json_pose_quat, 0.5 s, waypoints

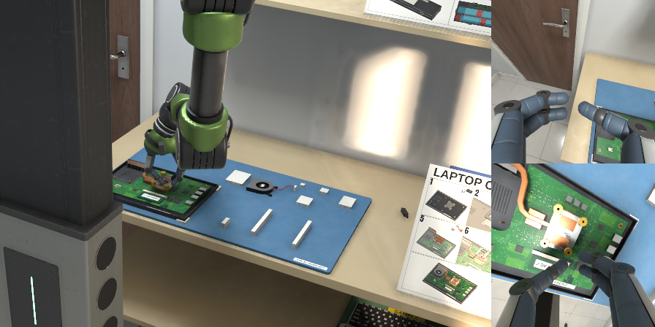R 435 62 915, 11 -11 -99, 50 -85 15, 15, tips 0 -16 146, 12 16 146, -12 15 147. L 461 371 1152, 71 15 -68, 18 -98 -2, 12, tips 0 15 129, 12 -14 130, -12 -14 131. Base. Camera -997 -737 1854, 82 33 -47, 41 -91 7
{"right": {"position": [0.435, 0.062, 0.915], "rotation": [0.067, 0.961, 0.264, 0.041], "gripper": 0.015, "thumb": [0.000, -0.016, 0.146], "index": [0.012, 0.016, 0.146], "middle": [-0.012, 0.015, 0.147]}, "left": {"position": [0.461, 0.371, 1.152], "rotation": [0.046, -0.914, -0.079, -0.394], "gripper": 0.012, "thumb": [0.000, 0.015, 0.129], "index": [0.012, -0.014, 0.130], "middle": [-0.012, -0.014, 0.131]}, "base": [0.000, 0.000, 0.000]}

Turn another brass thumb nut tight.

{"right": {"position": [0.451, 0.066, 0.929], "rotation": [0.081, 0.630, 0.761, 0.132], "index": [0.012, 0.015, 0.146], "middle": [-0.012, 0.016, 0.147]}, "left": {"position": [0.461, 0.371, 1.151], "rotation": [0.047, -0.918, -0.077, -0.387], "middle": [-0.012, -0.014, 0.130]}}
